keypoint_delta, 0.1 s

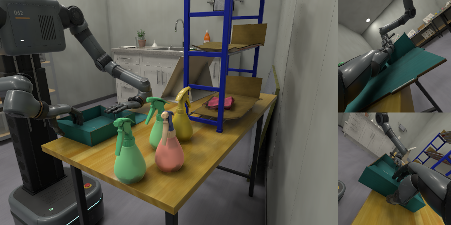R -396 361 855, 18 93 32, 52 -37 77, 53, tips 17 13 124, 27 81 124, 6 84 125, -16 81 121. L -250 434 1079, -32 80 -51, 42 60 68, 27, tips 58 -103 74, 33 -141 98, 6 -153 102, -22 -145 96. Base. Camera 413, 0 34 94, 100 1 0

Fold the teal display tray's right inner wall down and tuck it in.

R501503500500498501496503494t500499500i500500500m500497500r500500500 L500505499498498500502505505t499500500i499503503m500500500r500502501 B500500500
